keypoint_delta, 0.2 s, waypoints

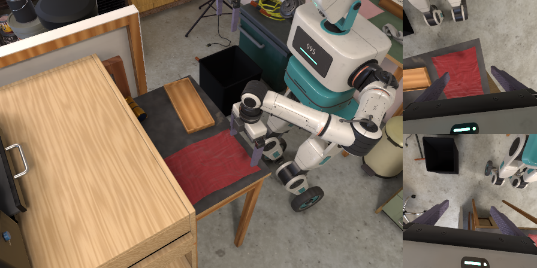R 117 875 1280, 0 100 0, 43 0 -90, 128. L 148 911 614, 0 100 0, 43 0 -90, 128. Base. Camera 1064, 0 81 59, 100 -1 0

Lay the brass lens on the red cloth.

hold
